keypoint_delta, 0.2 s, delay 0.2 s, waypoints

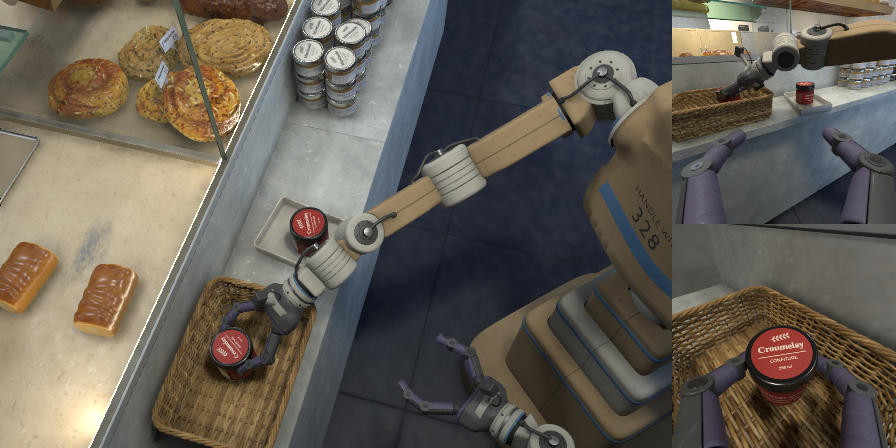R -226 1127 423, -75 50 -44, -48 4 88, 63, tips 0 -42 146, 0 37 146. L 104 1099 378, -74 16 65, 66 0 75, 89, tips 0 53 146, 0 -53 147. Camera 1205, -4 86 51, 100 4 0

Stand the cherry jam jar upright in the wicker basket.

R500503499492503514507501488t500537490i500446476 L501500501501500502496500495t500500500i500500500
